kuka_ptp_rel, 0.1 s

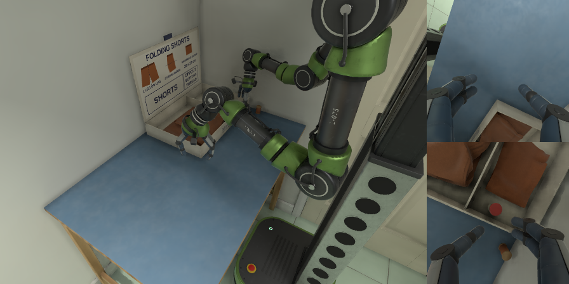R joints 23 14 76 21 -108 33, 531 -374 110, 25 -11 -96, 54 -81 23, 46, tips 0 -32 145, 12 31 146, -12 31 147. L joints -9 -13 123 -22 -76 -148, 428 209 216, 0 1 -100, 91 42 0, 70, tips 0 45 146, 12 -43 147, -12 -43 147. Torso joints 772. Base. Camera 46 737 822, 39 -66 -65, -85 -52 2

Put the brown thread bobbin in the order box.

R: PTP_REL {A1 0.04, A2 -0.77, A3 1.07, A4 -2.16, A5 -0.51, A6 -3.34}
R: GRIP(45.7)
